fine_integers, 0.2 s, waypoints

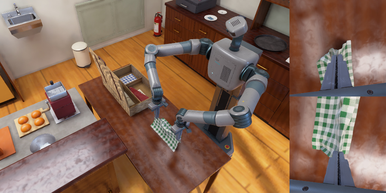R 622 -126 110, 0 2 -100, 100 3 0, 2. L 617 118 110, 0 -2 -100, 100 2 0, 2. Base. Camera 1287 687 1403, -39 -58 -71, -82 58 -1
62172,-12590,10970,-21834,-22393,-178,223,61745,11819,10974,21884,22310,-219,231,0,0,0

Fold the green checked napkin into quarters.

62990,-13068,13470,-21724,-22728,47,522,62769,11379,13528,21763,22574,18,546,-19,42,2
